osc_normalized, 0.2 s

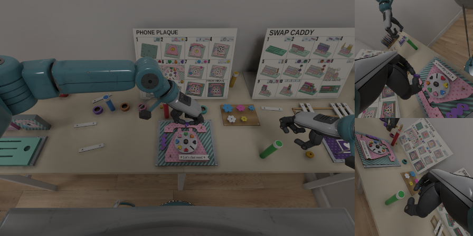R 343 -352 937, 0 0 -100, 87 50 0, 13, tips 18 27 106, 18 66 108, 6 44 74. L 399 -34 926, 1 -1 -100, 9 100 -1, 3, tips 18 -33 106, 18 -58 108, 6 -44 63. Base. Head 0 57. Camera 125 -1 1388, 54 0 -84, 0 -100 0

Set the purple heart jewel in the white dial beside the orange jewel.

[0.000, 0.000, 0.000, 0.000, 0.000, 0.000, 0.73, 0.000, 0.000, 0.000, 0.000, 0.000, 0.000, 0.000, 0.000, 0.000, -0.001, -0.009, -0.036, 0.002, 0.000, 0.055, 1.00, 0.000, 0.000, 0.000, 0.000, 0.000, 0.000, 0.000, 0.000, 0.000, 0.000, 0.004, 0.000, 0.000, 0.000]
